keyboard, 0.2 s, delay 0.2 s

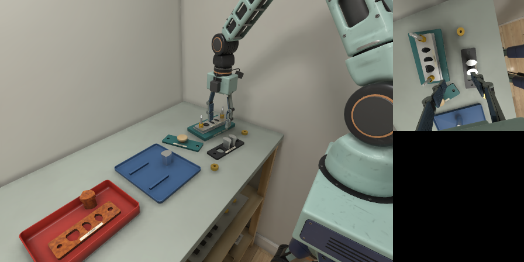R 94 399 750, 0 100 0, 75 0 -66, 72. Base. Camera 514, 1 52 86, 100 -1 0

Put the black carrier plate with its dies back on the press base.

> d8 f15 s8 e1
